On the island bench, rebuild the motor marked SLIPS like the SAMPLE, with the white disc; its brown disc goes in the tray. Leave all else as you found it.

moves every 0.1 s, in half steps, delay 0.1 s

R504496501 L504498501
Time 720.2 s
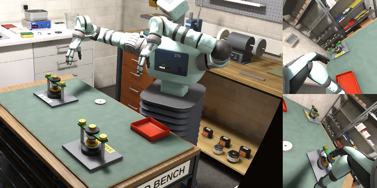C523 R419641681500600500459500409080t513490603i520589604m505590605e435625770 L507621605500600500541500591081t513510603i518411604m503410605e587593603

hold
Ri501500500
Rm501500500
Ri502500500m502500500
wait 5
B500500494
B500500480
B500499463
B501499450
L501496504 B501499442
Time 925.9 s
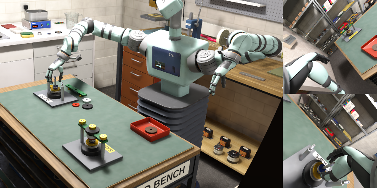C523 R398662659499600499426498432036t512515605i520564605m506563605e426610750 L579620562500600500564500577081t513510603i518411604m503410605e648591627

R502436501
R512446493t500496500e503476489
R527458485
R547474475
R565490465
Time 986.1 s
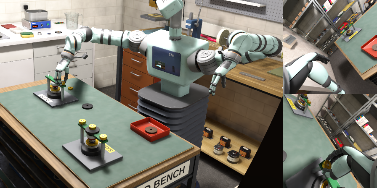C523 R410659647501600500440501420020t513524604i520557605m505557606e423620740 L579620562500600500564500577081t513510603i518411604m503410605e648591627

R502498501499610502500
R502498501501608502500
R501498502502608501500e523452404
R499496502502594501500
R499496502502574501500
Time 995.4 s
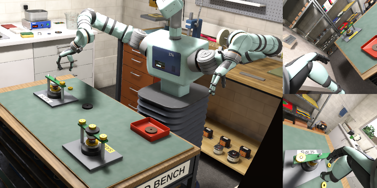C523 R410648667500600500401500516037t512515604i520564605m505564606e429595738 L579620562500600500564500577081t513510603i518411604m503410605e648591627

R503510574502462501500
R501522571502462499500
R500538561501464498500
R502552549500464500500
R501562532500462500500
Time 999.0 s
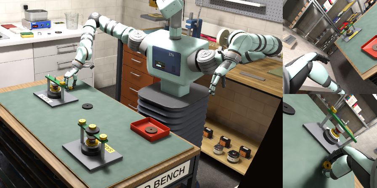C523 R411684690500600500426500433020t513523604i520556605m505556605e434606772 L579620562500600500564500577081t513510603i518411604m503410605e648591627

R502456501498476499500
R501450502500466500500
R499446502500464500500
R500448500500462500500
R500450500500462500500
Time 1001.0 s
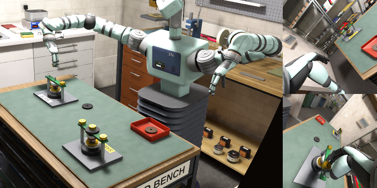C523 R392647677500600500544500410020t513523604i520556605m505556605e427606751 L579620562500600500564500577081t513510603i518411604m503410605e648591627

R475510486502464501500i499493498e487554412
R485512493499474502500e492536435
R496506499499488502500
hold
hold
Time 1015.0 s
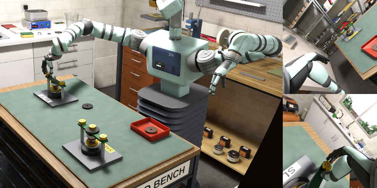C523 R386659672500600500427500568034t512516604i521562605m505563605e425607728 L579621562500600500564500577081t513510603i518411604m503410605e648591627

R501498504500414500500t500499500
R501496504500402500500
R501496504498394499500e507506586
R501498504499390498500
R501496504500390500500
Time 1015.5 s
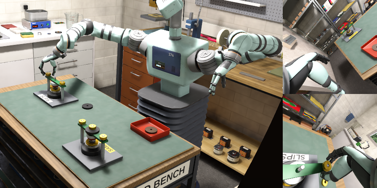C523 R387659673500600500400500492034t512516604i521562605m505563605e425611748 L579620562500600500564500577081t513510603i518411604m503410605e648591627

R501496502498390499500
R499498502499392498500
R497498503498392499500
R498496501498392499500
R498496499499392498500
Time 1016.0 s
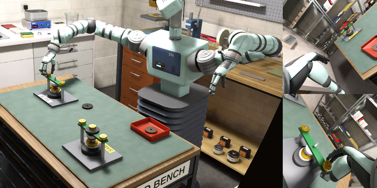C523 R386659673499600501456501410034t512516604i521562605m505563605e428613760 L579620562500600500564500577081t513510603i518411604m503410605e648591627

R500496500499392498500t500503500i499498500m500497500
R502498501498398499500t501504500m500499500
R502498501500412500500t501500500i500499500m500500501
R502496501500432500500t500504500i500495500m500496500
R502496501501458502500t500504500e499518441
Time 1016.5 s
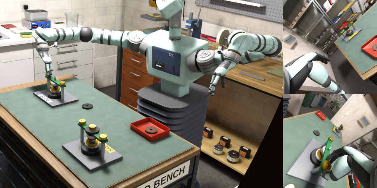C523 R386659673500600500549499413031t513518604i520561605m505562605e423622743 L579620562500600500564500577081t513510603i518411604m503410605e648591627

R503498503501500502500i500495500m500495500
R503498505502538501500t500504500i500497500m500496500
R503496505502568501500m500499500
R501498504500588500500t501508498i499495499m500497499
R501498502498600499500t502513496i499493497m500494497
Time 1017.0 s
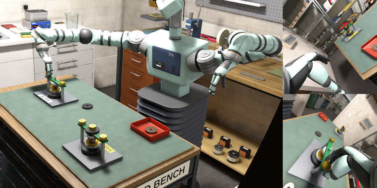C523 R386659673499600501539501408023t512521604i520557606m505557605e424624746 L579620562500600500564500577081t513510603i518411604m503410605e648591628

R501498502498608499500
R501498502500610500500t501513496i499491497m499492497
R502496501499610502500t501512497
R502496501498610501500
R502498501498610501500m500492498
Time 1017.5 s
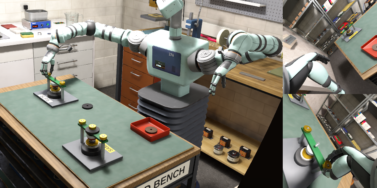C523 R386659673500600501444501417020t513524604i521556605m505557605e427615760 L579621562500600500564500577081t513510603i518411604m503410605e648591627

R501496502499608502500
R501496502499610502500
R501498502499610502500
R502498501502608501500e491490405
R502496501502600501500
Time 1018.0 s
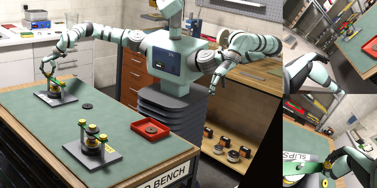C523 R386659672500600499400500507020t514523604i521555605m505556605e424614746 L579621562500600500564500577081t513510603i518411604m503410605e648591627

R501496502501588502500t500509498i499495499m500495498
R501496502502568501500t500502500i500499500m500499500e508472431
R501496502500546500500t500499500i500501500m500501500e511462449
R501496502500524500500t500499500i500502500m500502500
Rt500498500i500502500m500502500
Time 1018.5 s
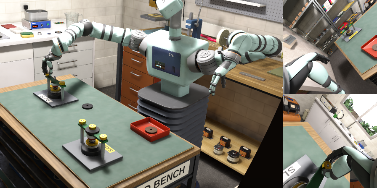C523 R386659672500600500430500572022t513522604i521556605m505557605e425607727 L579621562500600500564500577081t513510603i518411604m503410605e648591627

Rt501498500i500503500m500502500
Rt500495500i500505500m500504500
Rm500504500
Ri499503500
hold
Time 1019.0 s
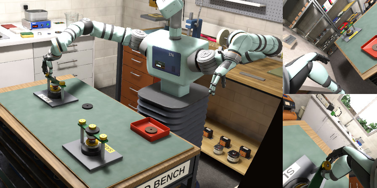C523 R386659672500600500433500574031t513518604i521561605m505561605e426606725 L579620562500600500564500577081t513510603i518411604m503410605e648591627

R501498502499492502500
R501498502499474502500
R501498502500454500500
R501498504501432498500
R501498504501412498500
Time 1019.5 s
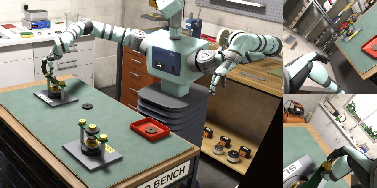C523 R386659672500600500416500554034t513516604i520563605m505563605e425608734 L579621562500600500564500577081t513510603i518411604m503410605e648591627

R501496504498400499500
R501496504498394499500t500499500
R501498504500390500500
R501498502500390500500
R501496502498390499500
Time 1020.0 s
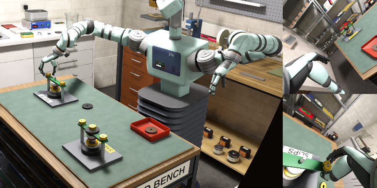C523 R387659673500600501405500470034t513516604i520563605m505563605e426611753 L579620562500600500564500577081t513510603i518411604m503410605e648591627

R499496504499392498500
R497496503499392498500
R498498501499392498500
R498498499498390499500
R500498500498392499500t500501500e480534433
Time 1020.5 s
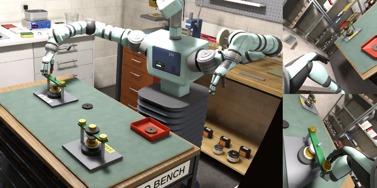C523 R386659673500600502477501403034t513516604i520563605m505563605e427615758 L579620562500600500564500577081t513510603i518411604m503410605e648591627

R502498501498400499500t500506499i500498500m500497499
R502494499498414499500t500504500i500497500m500496500
R502496501500432500500t500504500i500496500m500495500e496530417
R503498503502462501500t500503500i500496500m500496500e496526443
R503500503504504501500t500503500i500496500m500496500
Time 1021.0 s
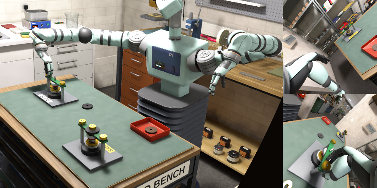C523 R386659673500600499560499420027t513520604i520560605m505559605e423623738 L579620562500600500564500577081t513510603i518411604m503410605e648591627

R501498502502542501500t499503500i500496500m500497500
R503496505500570500500t500503500i500499500
R501496504500590500500t501509498i499497499m500496498
R501498504500602500500t502513496i499495498m500493497
R501498502499608502500i499494498
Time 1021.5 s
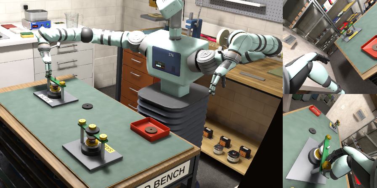C523 R386659673500600500521500402022t513523604i520557605m506557606e424623751 L579620562500600500564500577081t513510603i518411604m503410605e648591627

R504498501499610502500t501512496i499492498m499491497
R504498501498610499500
R502496501498610499500t501512497
R502496501498608501500
R502496501499610502500
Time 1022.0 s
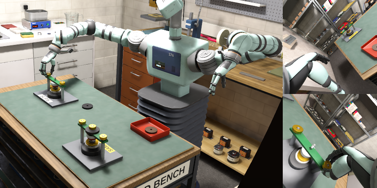C523 R386659673501600501427501432020t513524604i520557605m505557605e427614759 L579620562500600500564500577081t513510603i518411604m503410605e648591627

R502496501499612502500
R502496501501610502500
R502498501501606502500
R502496501501600502500e499478408
R502496501501588502500t500508498i499496499m500495499
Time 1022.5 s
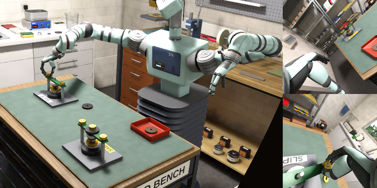C523 R386659673501600499404501528020t514523604i520556605m505556605e424614740 L579621562500600500564500577081t513510603i518411604m503410605e648591627

R502496501502568501500t500501500i500499500m500499500e509470430
R502496501500544500500t500499500i500501500m500501500e511466451
R501496502499522502500t500498500i500501500m500501500
Rt500498500i500502500m500502500
Rt500498500i500503500
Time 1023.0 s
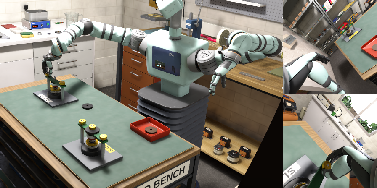C523 R386659672500600499432500574024t513522604i520558605m505558605e426606726 L579620562500600500564500577081t513510603i518411604m503410605e648591627

Rt500495500i500505500m500504500
hold
Ri500502500
R501496502500490500500m501502500
R501498502500470500500t500499500
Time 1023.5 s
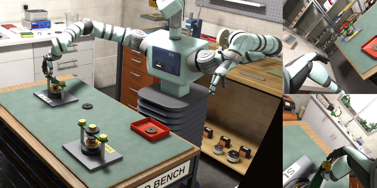C523 R386659672500600500433500574033t513517604i520563605m505562605e426606726 L579621562500600500564500577081t513510603i518411604m503410605e648591627

R501498502500448500500
R501498504500426500500
R501498504500410500500
R501496504500398500500
R499496504498392499500
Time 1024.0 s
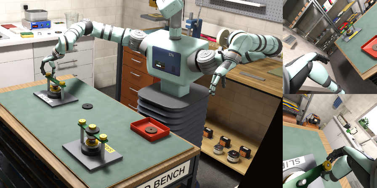C523 R387659672500600500404500526034t513516604i520563605m506563606e424610740 L579621562500600500564500577081t513510603i518411604m503410605e648591627

R499498502499392498500
R501498502500390500500
R501496502498390499500
R499496504499392498500
R497496503498392499500
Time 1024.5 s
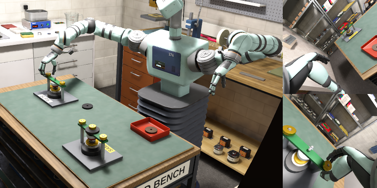C523 R387659673500600502436501423034t513516604i520563605m506563606e428612760 L579620562500600500564500577081t513510603i518411604m503410605e648591627

R498498501498392499500
R498498501499392498500e483534451
R500496500499394498500t500501500m500499499
R501496498498400499500t500505500i499498500m500497499
R502498499499416502500t500501500i500498500m500497500
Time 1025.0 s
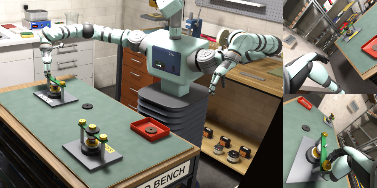C523 R386659673500600500522500402034t513516604i520563605m506563605e425619750 L579620562500600500564500577081t513510603i518411604m503410605e648590627

R502496501499438502500t500504500i500496500m500496500e493526420
Rt500503500i500496500m500496500e497526455
R503500503502512501500i500496500m500495500
R503498503502548501500t499503500i500496500
R503496505502574501500t500502500i500499500m500499500
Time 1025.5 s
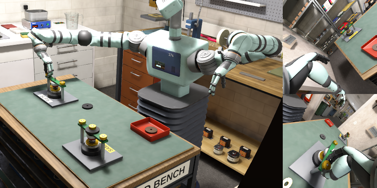C523 R386659672500600500555500416024t513521604i520558605m506557605e423625742 L579621561500600500564500577081t513510603i518411604m503410605e648591627

R503496505500592500500t501507499i499497500m500498499
R503498503500604500500t502512497i499495499m499495498
R504498501500608500500t502512496i499494498m499493497
R504498501498608501500t502513496i499491497m499491497
R504496501498610501500i499491498
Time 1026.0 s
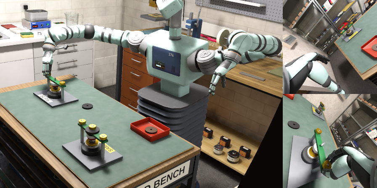C523 R386659673500600502476502403020t513524604i520557605m505557605e426619758 L579620562500600500564500577081t513510603i518411604m503410605e648591627

R504496499498610501500i499492498
R502496499499610502500m500493498
R502496499499610502500
R502496499499612502500
R501496498499612502500
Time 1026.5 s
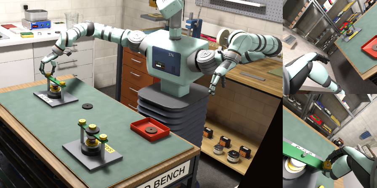C523 R386660673501600500404501471020t513524604i520557605m505556605e425615753 L579620562500600500564500577081t513510603i518411604m503410605e648591627

R501496498501606502500e494482408
R500496500501598502500
R500496500501582502500t501507498i500496499m500497499
R500496500501562502500t501500500i500501500m500500501e510466434
R500496500501540502500t500499500m500501500
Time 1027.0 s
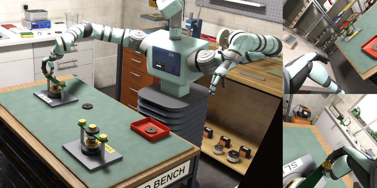C523 R386660672500600500420501560020t512523604i520556605m505555605e424611731 L579621562500600500564500577081t513510603i518411604m503410605e648591627

R501496502500520500500t501498500i500502500m500501500e507480477
R499496502500506500500t501498500i500502500m500502499
Rt501497500i500503500m500503500
Rt500495500i500504500m500506500
R501496502
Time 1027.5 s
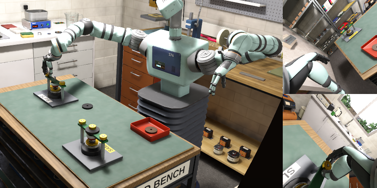C523 R386660672500600500433500574026t513520604i520560605m505559605e426606725 L579621562500600500564500577081t513510603i518411604m503410605e648591627

hold
R501496502500488500500m501501500
R501498502500470500500
R501498502500446500500
R501498504500424500500t500499501
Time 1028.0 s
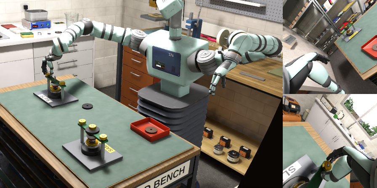C523 R386659672500600500425500566034t512516604i520563605m505563605e425607728 L579621562500600500564500577081t513510603i518411604m503410605e648591627

R500498506498410499500
R501496504498400499500
R501496504500392500500
R501498504500390500500
R501498502498392499500
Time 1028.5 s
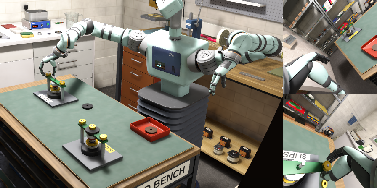C523 R387659673500600501401500485035t512515605i520563605m506563605e425611750 L579620562500600500564500577081t513510603i518411604m503410605e648591627

R499498502499392498500
R499496502499392498500
R498496501498394499500
R498498501498394499500
R499498502499392498500t500502500m500499500
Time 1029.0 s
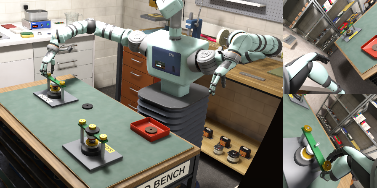C523 R386659673499600501462501407035t512515605i520563605m506563605e427613759 L579620562500600500564500577081t513510603i518411604m503410605e648591627

R500496500499396498500t501503499
R500496500498402499500t501508499i499497500m500497499
R502498501499418502500t500506500i500496500m500495500
R504498501501440502500i500496500
R504496501502476501500t500503500i500496500m500496500e499518462
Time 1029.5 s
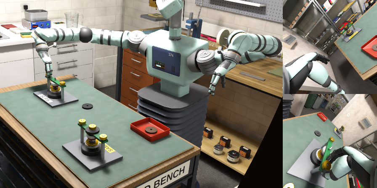C523 R386659673500600499551499414027t513521604i520560605m506561605e423622742 L579620562500600500564500577081t513510603i518411604m503410605e648591627

R503496503502514501500t500498500i500496500m500496500
R501498502502548501500t500504499i500499500m500499500
R501498502502572501500t501510498i500498500m500497499
R501498504500588500500t501515496i499496499m499495498
R503498503500598500500t501514496i499494498m499494497
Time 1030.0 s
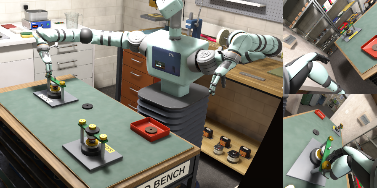C523 R386659673500600501524501403022t513523604i520557605m506557605e425622752 L579620562500600500564500577081t513510603i518411604m503410605e648591627

R504498501499602502500t501514496i499492498m499492497
R502496501498604501500
R502496501498604501500
R502498501498602499500
R502496501498598499500
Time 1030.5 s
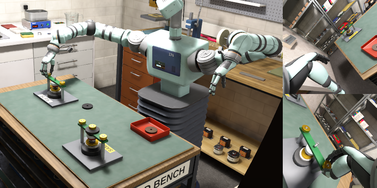C523 R386659673500600501441501419020t513524604i520556605m505557605e427615760 L579620562500600500564500577081t513510603i518411604m503410605e648591627

R502496501499588502500
R500496500499578502500
R500496500500568500500
R501496502500558500500
R501496502500548500500
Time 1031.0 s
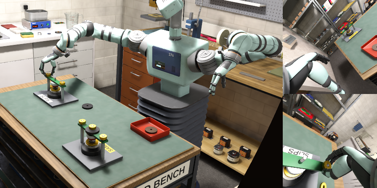C523 R387659672500600500401500486020t513524604i520556605m505557605e425615750 L579621562500600500564500577081t513510603i518411604m503410605e648591627

R501496502500540500500t501512497i499495499m500494498
R501496502499532502500t501509498i499496499m500495499
R501496502499520502500
R501496502500508500500
Rt502510498m500494498
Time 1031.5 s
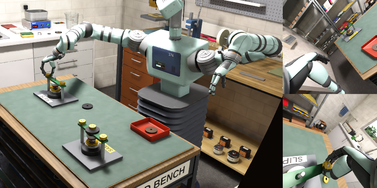C523 R386659672499600500402499520021t511523604i520556605m505557605e424614742 L579621562500600500564500577081t513510603i518411604m503410605e648591627

Rt503512497i499495499m500493498
Rt503513496i499494498m500493497
R501496502500508500500
R501496502500522500500t503512497
R501496502498532499500
R501496502498538499500t503514496m500493497
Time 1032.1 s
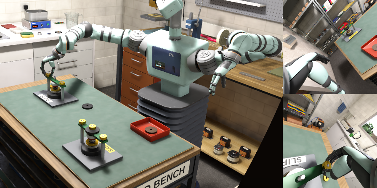C523 R386659672500600500404500528020t512524604i520556605m506557605e424614740 L579620562500600500564500577081t513510603i518411604m503410605e648591627

R501496502500536500500
R501496502502532501500
R501496502500522500500t505514496m499492498
R501496502499510502500
hold
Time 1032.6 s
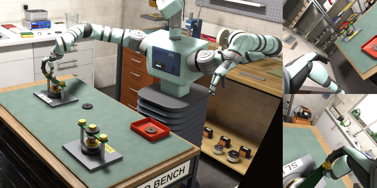C523 R386659672500600500416500555020t510524604i520555605m506557605e424612733 L579621562500600500564500577081t513510603i518411604m503410605e648591627

hold
R501496502500502500500
R501496502500514500500
R501496502500528500500
R503496503500536500500t507514496m499491497e509472465
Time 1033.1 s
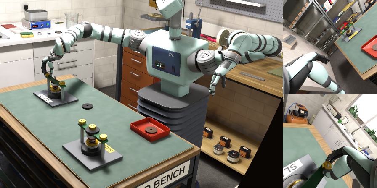C523 R386659672499600500421499561020t510524604i520555605m506557606e424612731 L579620562500600500564500577081t513510603i518411604m503410605e648591627

R504498501500538500500e515448457
R503498503500534500500e523438451 Le499502496
R501496502498530499500e525444453
R501494502498518499500
Rt508513496i497492498
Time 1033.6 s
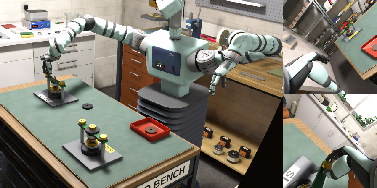C523 R386659672500600500443500582019t510525604i521557605m505557605e429599721 L579620562500600500564500577081t513510603i518411604m503410605e648591627

R499496502500502500500
R499496502
Rt506510498i499494499m500495498
Rt502504499i500498499m500498499
Rt500499500i500501500m500501500
Ri500502500m500501500
Rt501499500i500502500m500502500
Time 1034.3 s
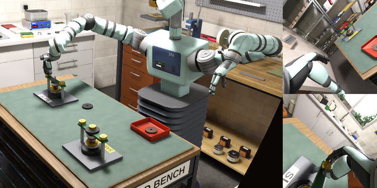C523 R386659672500600500444500583022t510523604i520558605m505557605e429598719 L579620562500600500564500577081t513510603i518411604m503410605e648591627

Rt501498500i500503500m500502500
Rt501493500i500506500m500506500
Rt501493500i500505500
Rt502495500i500502500
hold
hold
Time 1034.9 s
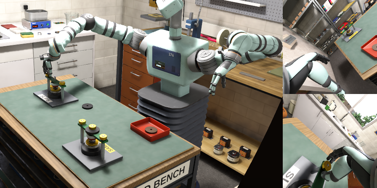C523 R386659672500600500444500583035t512516604i520563605m505563606e429598719 L579621562500600500564500577081t513510603i518411604m503410605e648591627

hold
R501490502
R501482502t500497500i500503500m500503499
R501472502t500491500i500509500m500508499
R504464501500498500500t500486500i500514500m500513500
R514456494500484500500t500488500i500512500m500512500
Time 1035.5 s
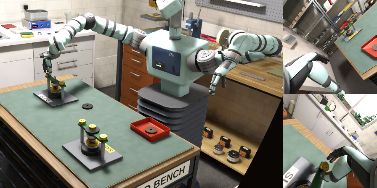C523 R386656672500600500444500583041t512513604i520566605m505567605e430597720 L579621562500600500564500577081t513510603i518411604m503410605e648591627

R529454486500470500500
R547468477500464500500
R559486470500462500500
R563496465500462500500
R563498465500464500500
